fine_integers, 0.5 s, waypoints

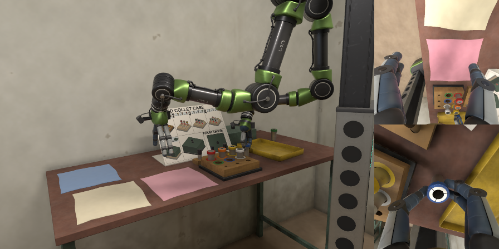R 367 -63 61, 0 0 -100, 9 -100 0, 27, tips 0 -22 145, 12 23 146, -12 23 146. L 467 492 193, 0 0 -100, 85 -53 0, 126, tips 0 75 145, 12 -74 147, -12 -74 147. Base. Camera -179 1237 474, 56 -80 -20, -82 -57 -4
36669,-6284,6060,31377,1473,64,2711,0,-2159,14494,1152,2261,14619,-1151,2262,14618,46684,49225,19314,-27436,-15240,4,12610,0,7519,14543,1152,-7408,14653,-1151,-7409,14653,0,0,0

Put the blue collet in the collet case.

36638,-5737,15266,31457,1605,34,1167,0,-1560,14294,1152,1639,14420,-1151,1725,14500,46672,49217,19313,-27432,-15237,0,12610,0,7520,14542,1151,-7410,14652,-1152,-7410,14652,-2,-10,-3
